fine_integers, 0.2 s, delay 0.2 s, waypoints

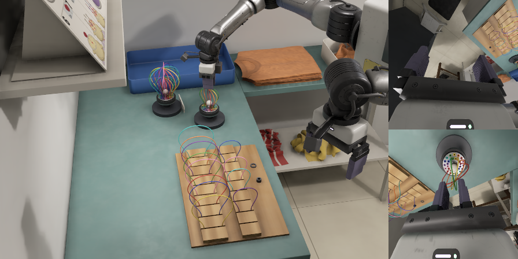R 314 -599 995, 0 0 -100, -78 -62 0, 22. L 620 212 1327, 0 0 -100, 0 -100 0, 94. Base. Camera 1278 666 1976, -46 -65 -60, -80 59 -3
31433,-59856,99475,28302,-13606,39,2212,61974,21249,132741,-31416,-8,3,9400,0,0,0

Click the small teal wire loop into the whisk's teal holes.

34122,-54155,100338,28308,-13611,21,2730,61966,21201,132785,-31415,-9,1,9400,32,-7,8
